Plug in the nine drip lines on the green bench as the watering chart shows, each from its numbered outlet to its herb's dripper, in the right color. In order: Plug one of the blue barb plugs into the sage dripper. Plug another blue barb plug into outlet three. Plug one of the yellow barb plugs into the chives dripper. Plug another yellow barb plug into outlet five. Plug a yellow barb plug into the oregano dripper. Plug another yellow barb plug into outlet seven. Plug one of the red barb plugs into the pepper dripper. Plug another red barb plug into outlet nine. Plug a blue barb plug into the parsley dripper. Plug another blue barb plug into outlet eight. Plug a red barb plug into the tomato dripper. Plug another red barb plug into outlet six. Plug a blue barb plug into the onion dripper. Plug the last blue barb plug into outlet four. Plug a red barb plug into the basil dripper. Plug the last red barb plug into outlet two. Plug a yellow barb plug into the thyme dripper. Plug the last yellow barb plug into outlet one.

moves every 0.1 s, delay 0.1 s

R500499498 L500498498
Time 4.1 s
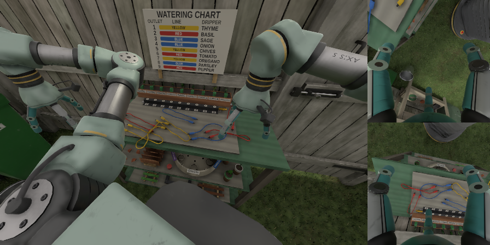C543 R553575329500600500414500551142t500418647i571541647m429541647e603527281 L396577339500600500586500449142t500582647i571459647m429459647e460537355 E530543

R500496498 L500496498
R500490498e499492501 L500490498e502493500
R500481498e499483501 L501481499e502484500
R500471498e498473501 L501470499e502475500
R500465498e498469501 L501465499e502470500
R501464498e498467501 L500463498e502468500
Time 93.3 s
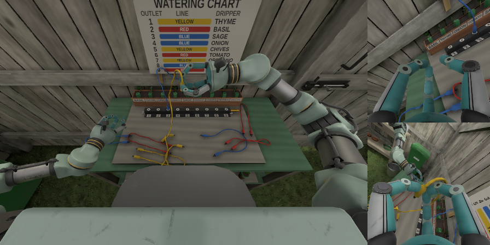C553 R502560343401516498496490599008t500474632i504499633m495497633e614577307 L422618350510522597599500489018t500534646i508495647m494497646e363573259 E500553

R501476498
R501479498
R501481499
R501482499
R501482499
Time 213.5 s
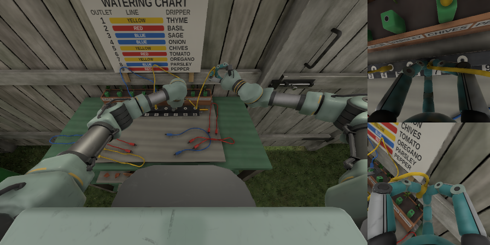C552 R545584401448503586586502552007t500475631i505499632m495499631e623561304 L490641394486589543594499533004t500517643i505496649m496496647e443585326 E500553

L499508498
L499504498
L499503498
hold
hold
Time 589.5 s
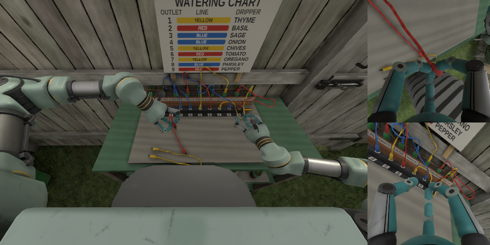C553 R580617349491522597600500509017t500466647i508503647m494503646e643575264 L492609334556583497581446522007t500524631i505501631m495501631e393553312 E500553

L488457505532530478500
L488457505534527479500
L489458505536524479500e476509473
L489458504538522480500e479511474
L490459504540520481500
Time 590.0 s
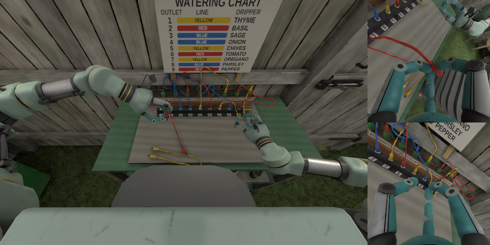C553 R580617349491522597600500509017t500466647i508503647m494503646e643575264 L488592337577564501561428467007t500524631i505501631m495501631e382555301 E500553

L490459504542518482500
L491459504543515484500
L491459504544513485500
L492457503545510486500
L492456503546508487500
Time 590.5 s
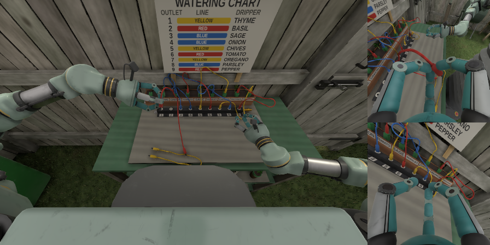C553 R580617349491522597600500509017t500466647i508503647m494503646e643575264 L485577339590542510532448421007t500524631i505501631m495501631e375561292 E500553

L491453503547505489500
L492451504545503491500
L493452503535502494500
L494456502522501496500e499494500
L496462501
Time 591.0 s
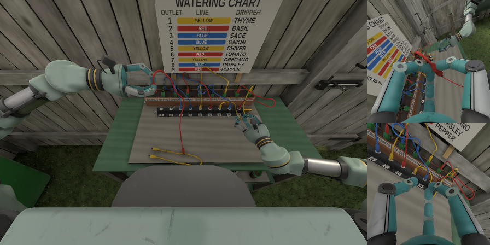C553 R580617349491522597600500509017t500466647i508503647m494503646e643575264 L482559341596519520521497402007t500524631i505501631m495501631e372565287 E500553

L498468500
L499473499
L500476498
L500479498
L500481498
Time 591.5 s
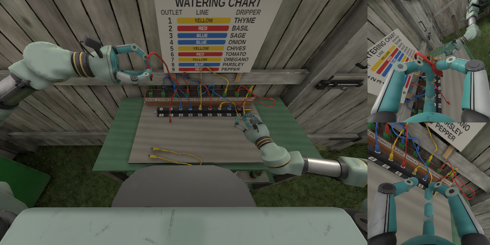C553 R580617349491522597600500509017t500466647i508503647m494503646e643575264 L481547342596516521520506402007t500524631i505501631m495501631e372560288 E500553

L500482499
L500482499
L500482499
L500482498
L500483498
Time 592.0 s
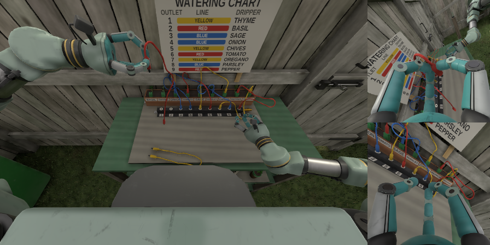C553 R580617349491522597600500509017t500466647i508503647m494503646e643575264 L481540342596516521520506402007t500524631i505501631m495501631e373557289 E500553

L500483498
L500485499
L500487499
L500491499
hold
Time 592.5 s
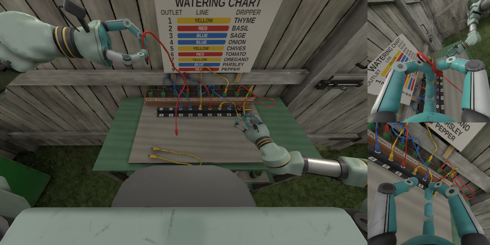C553 R580617349491522597600500509017t500466647i508503647m494503646e643575264 L481534342597516521520506402007t500524631i505501631m495501631e373555291 E500553

hold
hold
hold
hold
hold
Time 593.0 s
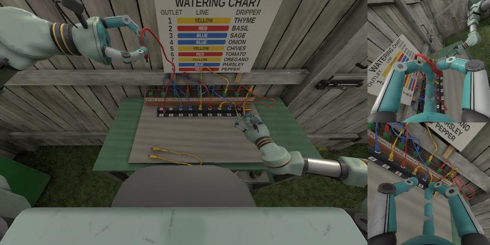C553 R580617349491522597600500509017t500466647i508503647m494503646e643575264 L481533342597516521520506402007t500524631i505501631m495501631e373554291 E500553

hold
L500500498
hold
hold
hold
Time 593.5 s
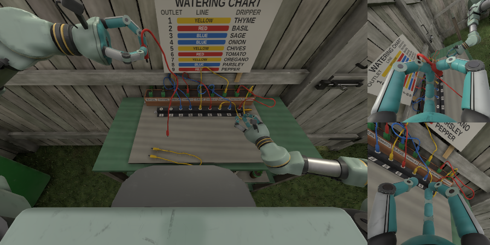C553 R580617349491522597600500509017t500466647i508503647m494503646e643575264 L481533342597515521520506402007t500524631i505501631m495501631e373554291 E500553

hold
hold
hold
hold
hold
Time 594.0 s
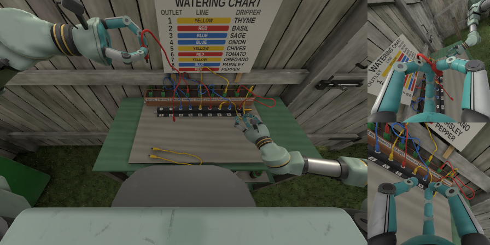C553 R580617349491522597600500509017t500466647i508503647m494503646e643575264 L481534342597516521520506402007t500524631i505501631m495501631e373554291 E500553

hold
hold
hold
hold
hold
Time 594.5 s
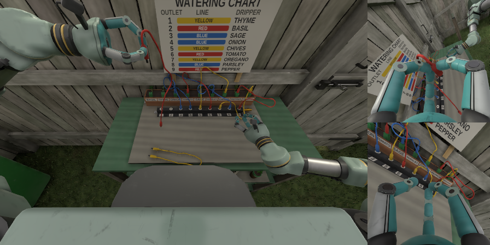C553 R580617349491522597600500509017t500466647i508503647m494503646e643575264 L481534342597516521520506402007t500524631i505501631m495501631e373554291 E500553

hold
hold
hold
hold
hold
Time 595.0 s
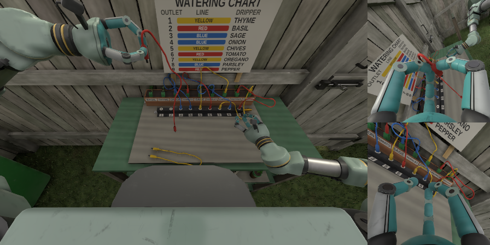C553 R580617349491522597600500509017t500466647i508503647m494503646e643575264 L481534342597516521520506402007t500524631i505501631m495501631e373554291 E500553

hold
hold
hold
hold
hold
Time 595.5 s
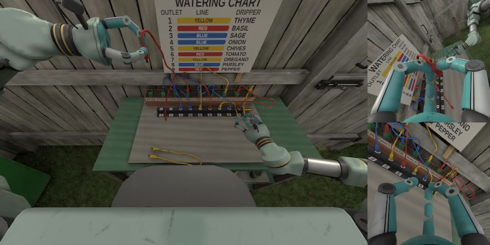C553 R580617349491522597600500509017t500466647i508503647m494503646e643575264 L481534342597516521520506402007t500524631i505501631m495501631e373554291 E500553

hold
hold
hold
hold
hold
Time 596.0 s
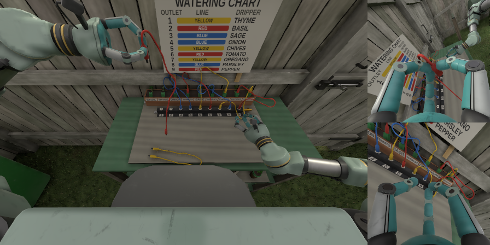C553 R580617349491522597600500509017t500466647i508503647m494503646e643575264 L481534342597516521520506402007t500524631i505501631m495501631e373554291 E500553

hold
hold
hold
hold
hold
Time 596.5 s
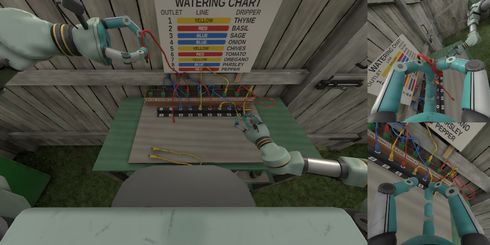C553 R580617349491522597600500509017t500466647i508503647m494503646e643575264 L481534342597516521520506402007t500524631i505501631m495501631e373554291 E500553

hold
hold
hold
hold
hold
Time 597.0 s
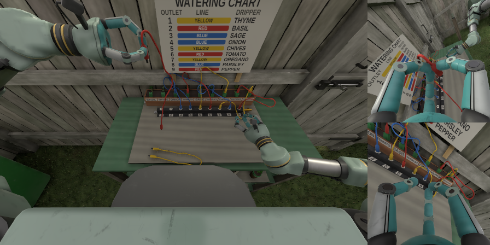C553 R580617349491522597600500509017t500466647i508503647m494503646e643575264 L481534342597516521520506402007t500524631i505501631m495501631e373554291 E500553

hold
hold
hold
hold
hold
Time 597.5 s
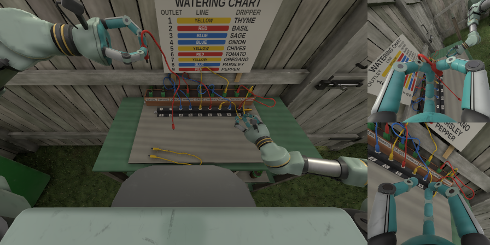C553 R580617349491522597600500509017t500466647i508503647m494503646e643575264 L481534342597516521520506402007t500524631i505501631m495501631e373554291 E500553

hold
hold
hold
hold
hold
